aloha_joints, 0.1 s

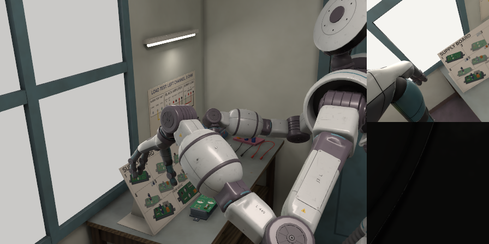R joints 61 29 -42 91 84 -101 -82, 623 -95 99, 0 0 -100, -61 79 0, 3, tips 24 42 134, 27 75 135, 9 56 79. L joints 21 60 23 123 61 -89 18, 560 505 342, 0 0 -100, -100 0 0, 119, tips 21 14 152, 30 -130 154, 6 -130 154. Torso joints 495. Base. Camera -128 1399 905, 51 -80 -32, -85 -53 -3
[0.362, 1.055, 0.403, 2.149, 1.064, -1.549, 0.318, 1.00, 0.021, 0.014, 0.152, 0.030, -0.130, 0.154, 0.006, -0.130, 0.154, 1.066, 0.502, -0.738, 1.584, 1.474, -1.759, -1.427, 0.03, 0.024, 0.042, 0.134, 0.027, 0.075, 0.135, 0.009, 0.056, 0.079, 0.495, 0.000, 0.000, 0.000]

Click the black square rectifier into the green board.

[0.359, 1.052, 0.405, 2.149, 1.064, -1.548, 0.316, 1.00, 0.021, 0.013, 0.152, 0.030, -0.130, 0.154, 0.006, -0.130, 0.154, 1.189, 0.428, -0.925, 1.515, 1.535, -1.779, -1.538, 0.00, 0.025, 0.051, 0.129, 0.028, 0.066, 0.131, 0.009, 0.056, 0.079, 0.495, 0.000, 0.000, 0.000]
